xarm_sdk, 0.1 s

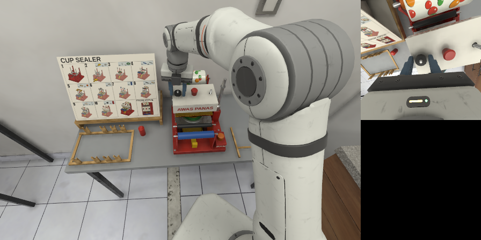R 371 492 264, 0 1 -100, 49 -87 0, 39. Base. Head 36 53. Camera -17 194 736, 48 35 -80, 59 -81 0
arm.set_servo_cartesian([370.8, 491.5, 263.9, -179.7, -0.4, 29.5])
arm.set_gripper_position(302)
base.move(0.0, 0.0, 0.0)
head.move(36.3, 53.4)

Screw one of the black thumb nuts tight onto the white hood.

arm.set_servo_cartesian([370.8, 491.5, 263.9, -179.8, -0.5, 29.0])
arm.set_gripper_position(308)
base.move(-0.2, 0.0, 0.0)
